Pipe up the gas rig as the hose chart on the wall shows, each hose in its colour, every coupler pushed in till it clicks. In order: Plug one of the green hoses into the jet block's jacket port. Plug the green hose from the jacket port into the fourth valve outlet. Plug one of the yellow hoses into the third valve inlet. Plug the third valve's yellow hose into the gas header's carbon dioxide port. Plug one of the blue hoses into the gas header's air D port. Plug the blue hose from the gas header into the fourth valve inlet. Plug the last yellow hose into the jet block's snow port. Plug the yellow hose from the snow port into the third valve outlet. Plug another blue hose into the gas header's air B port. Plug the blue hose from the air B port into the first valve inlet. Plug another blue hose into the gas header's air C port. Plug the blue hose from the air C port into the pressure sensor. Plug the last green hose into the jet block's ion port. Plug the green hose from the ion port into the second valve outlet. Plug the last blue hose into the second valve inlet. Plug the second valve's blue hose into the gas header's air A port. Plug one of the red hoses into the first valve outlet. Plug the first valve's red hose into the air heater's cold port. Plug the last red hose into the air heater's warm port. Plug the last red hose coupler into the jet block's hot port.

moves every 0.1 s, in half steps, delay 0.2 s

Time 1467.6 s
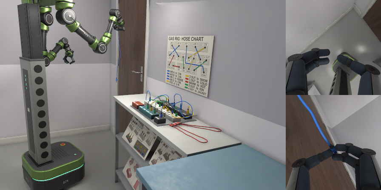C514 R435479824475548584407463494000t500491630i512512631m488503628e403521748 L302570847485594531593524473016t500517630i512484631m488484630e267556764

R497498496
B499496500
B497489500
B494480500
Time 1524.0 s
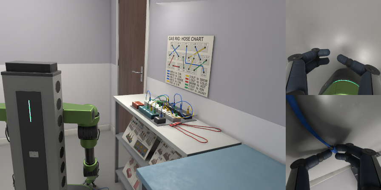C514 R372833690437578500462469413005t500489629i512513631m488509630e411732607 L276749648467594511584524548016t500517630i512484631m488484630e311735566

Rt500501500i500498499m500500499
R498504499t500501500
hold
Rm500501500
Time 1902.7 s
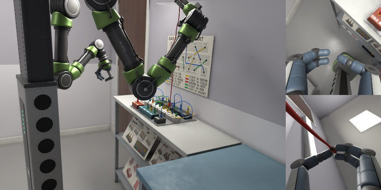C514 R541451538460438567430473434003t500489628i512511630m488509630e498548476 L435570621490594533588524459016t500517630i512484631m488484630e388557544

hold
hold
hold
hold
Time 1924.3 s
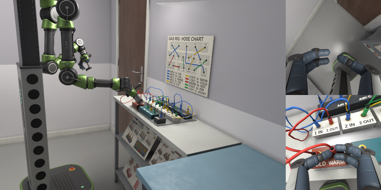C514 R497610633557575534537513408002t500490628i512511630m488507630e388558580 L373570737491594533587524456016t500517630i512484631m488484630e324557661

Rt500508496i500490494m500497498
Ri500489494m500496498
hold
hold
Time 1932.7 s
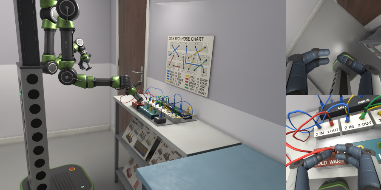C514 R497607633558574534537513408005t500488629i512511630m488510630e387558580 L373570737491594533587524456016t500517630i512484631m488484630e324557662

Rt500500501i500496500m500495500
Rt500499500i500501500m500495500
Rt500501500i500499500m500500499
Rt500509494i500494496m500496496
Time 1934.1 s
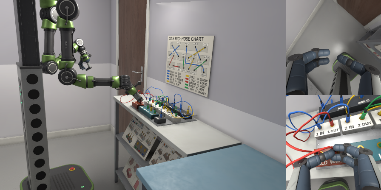C514 R497607633559573534537513408000t500494627i512508631m488500628e387558580 L373570737491594533587524456016t500517630i512484631m488484630e324557661

R502516496
Ri500486491m500493496
hold
Rt500514490i500485490m500493495
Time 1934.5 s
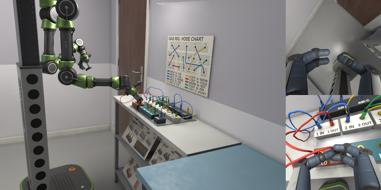C514 R497607633559573535538513408000t500495627i512508631m488499627e387557580 L373570737491594533587524456016t500517630i512484631m488484630e324557661

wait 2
R502518496t500515489i500484490m500492495
R503520495
R501522494
R497520492
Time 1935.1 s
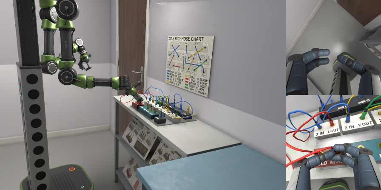C514 R497607633559573535538513408000t500495626i512508631m488499627e388558580 L373570737491594533587524456016t500517630i512484631m488484630e324557661

hold
R500514496
hold
hold
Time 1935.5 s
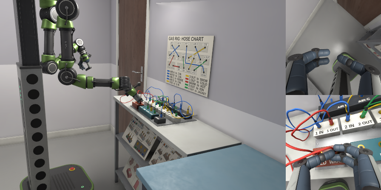C514 R497608633559573535538513408000t500495626i512508631m488499627e387558580 L373570737491594533587524456016t500517630i512484631m488484630e324557661

R502514496
R502516496
R500516496
R499516493
R502516492
R505516491
R505516496
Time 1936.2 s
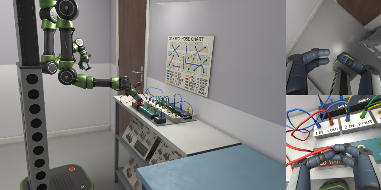C514 R497608633559573535538513408000t500495626i512508631m488499627e387558580 L373570737491594533587524456016t500517630i512484631m488484630e324557661

R505516498
R503516499
R500516500
R499516497
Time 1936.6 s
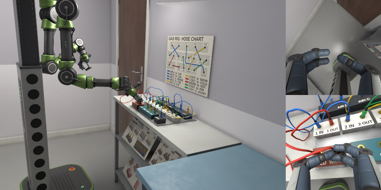C514 R497608633559573535538513408000t500495626i512508631m488498627e388558580 L372570737491594533587524456016t500517630i512484631m488484630e324557661

R501516494
hold
hold
hold
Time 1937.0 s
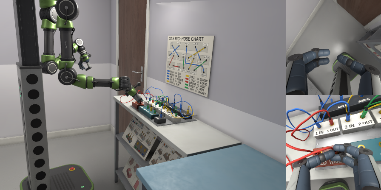C514 R497608633559573535538513408000t500495626i512508631m488498627e387558580 L373570737491594533587524456016t500517630i512484631m488484630e324557661

hold
R503518495
R503520495
R501520494
R499520493
R502520492
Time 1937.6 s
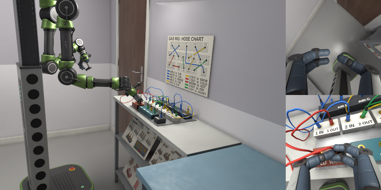C514 R497608633559573535538513408000t500495626i512508631m488498627e387558580 L372570737491594533587524456016t500517630i512484631m488484630e324557661

R505520491
R505520494
R505520498
R503520499
R500520500
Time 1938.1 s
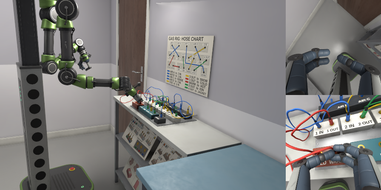C514 R497608633559573535538513408000t500495626i512508631m488498627e388558580 L372570737491594533587524456016t500517630i512484631m488484630e324557661

R500520496
R501520494
hold
hold
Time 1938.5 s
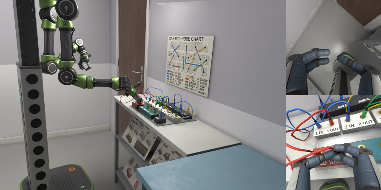C514 R497608633559573535538513408000t500495626i512508631m488498627e387558580 L372570737491594533587524456016t500517630i512484631m488484630e324557661

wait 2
R500510496t500513491i500486491m500494496
R499500497t500504497i500494495m500503500
R499498497t500493502i500504499m500514503
R497498496t500489504i500508500m500517504
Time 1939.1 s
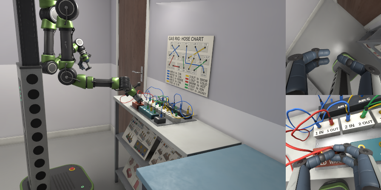C514 R497608633559573535538513408000t500495626i512508631m488498627e387558580 L372570737491594533587524456016t500517630i512484631m488484630e324557661

R495494493t500487504i500509501
R488488487t500491503
R482480477t500497501i500502501
R475474469
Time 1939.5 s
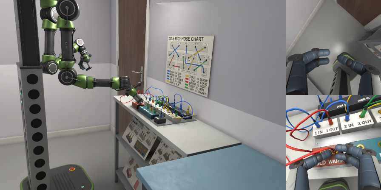C514 R497608632559573534537513408014t500484629i512515630m488514630e386558580 L373570736491594533587524456016t500517630i512484631m488484630e324557662

R473466461
R470458453
R466450449i500500499
R465440451
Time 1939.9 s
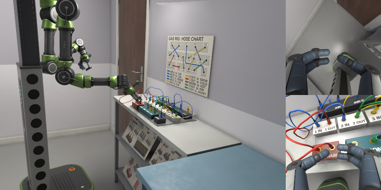C514 R493604628559573534537513408016t500482630i512516631m488516631e381557579 L373570737491594533587524456016t500517630i512484631m488484630e324557662

R474432467498496504500
R485422486496490507500
R491404509491488500500
R492392525483486489500
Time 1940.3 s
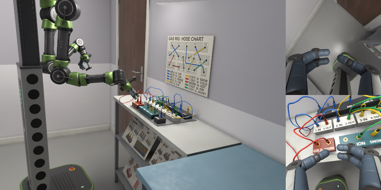C514 R488595621558574535538513408016t500482630i512516630m488516631e376556580 L373570736491594533587524456016t500517630i512484631m488484630e324557662

R486404545476484472500
R484426557471478460500
R483452568467472454500
R485466569463466454500
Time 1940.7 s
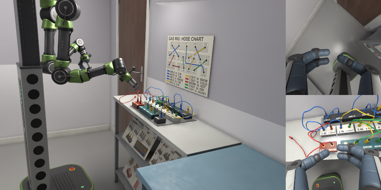C514 R487579624559574533545504411016t500482630i512516630m488516631e378557579 L373570736491594533587524456016t500517630i512484631m488484630e324557662

R487478570462462456500
R490484569461458458500
R491490567463456459500
R489494566462456460500
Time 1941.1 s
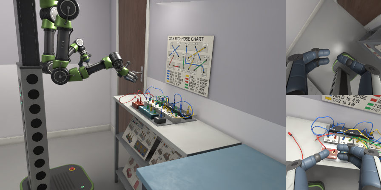C514 R485573635571564530557474422016t500482630i512516630m488516631e378556576 L373570737491594533587524456016t500517630i512484631m488484630e324557662

R490496564464454461500
R489496566464454461500
R490496564465454462500
R491498563465452462500
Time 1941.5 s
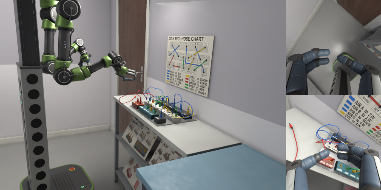C514 R484571648577552537564442450016t500482630i512516630m488516631e383557575 L373570737491594533587524456016t500517630i512484631m488484630e324557662

R493502562466452465500
R493504562466450465500
R494506560466450465500
R494508560466450465500
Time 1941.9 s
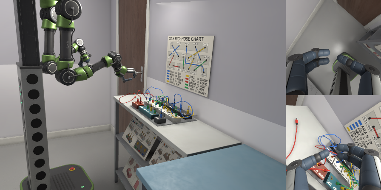C514 R483571657576545547560424476016t500482630i512516630m488516631e386557576 L373570737491594533587524456016t500517630i512484631m488484630e324557662

R495512558465450467500
R497514559465450467500
R498518557466448469500
R500520558466448469500
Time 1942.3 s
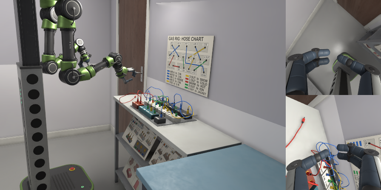C514 R482572668569541559546411508016t500482630i512516630m488516631e391558580 L373570737491594533587524456016t500517630i512484631m488484630e324557662

R502522557466448469500
R502526557466448469500
R504530558466446469500
R504534558466446469500
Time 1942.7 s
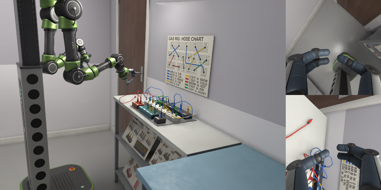C514 R482576679556543571519410539016t500482630i512516630m488516631e397557586 L373570737491594533587524456016t500517630i512484631m488484630e324557661

R504538558466446469500
R507542557466446469500
R507548557465448471500
R509552556465448471500
